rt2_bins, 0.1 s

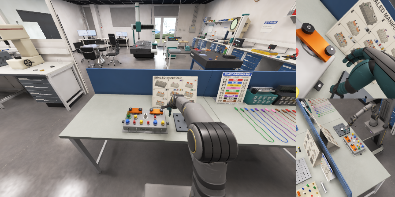R 574 34 125, 0 0 -100, 100 0 0, 57, tips 13 4 105, 20 73 105, 5 74 105. Base. Camera 27 163 640, 81 4 -59, 5 -100 0

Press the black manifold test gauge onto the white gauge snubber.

0 128 106 120 128 128 128 75 128 128 128 128 128 128 128 128 128 128 128 128
